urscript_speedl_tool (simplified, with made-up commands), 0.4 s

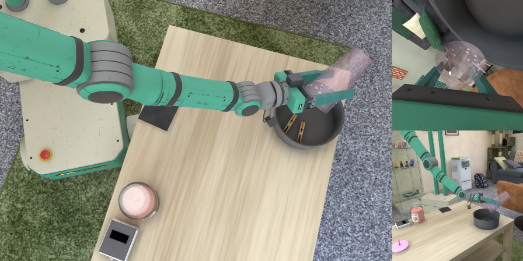R 385 982 369, 96 18 22, -28 53 80, 86. Camera 1591, 0 97 24, 100 0 0

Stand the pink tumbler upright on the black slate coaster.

speedl(in_tool([-0.002, 0.005, -0.024, -0.01, -0.03, -0.15]), a=5)
rq_move(91)
